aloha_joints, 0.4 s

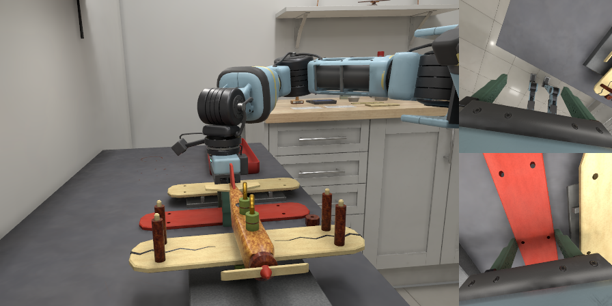R joints 129 69 -104 108 -90 81 53, 481 -384 13, 0 0 -100, -24 -97 0, 74. L joints 145 42 -90 113 -69 97 -108, 444 169 202, 0 0 -100, 0 -100 0, 110. Torso joints 326. Base. Camera 713 254 288, -35 -91 -22, -93 36 -3
[2.530, 0.725, -1.571, 1.965, -1.198, 1.694, -1.877, 1.00, 2.248, 1.196, -1.821, 1.880, -1.576, 1.419, 0.922, 0.67, 0.326, 0.000, 0.000, 0.000]

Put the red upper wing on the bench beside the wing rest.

[2.530, 0.724, -1.572, 1.964, -1.198, 1.694, -1.877, 1.00, 2.244, 1.195, -1.822, 1.878, -1.578, 1.414, 0.921, 0.78, 0.326, 0.000, 0.000, 0.000]
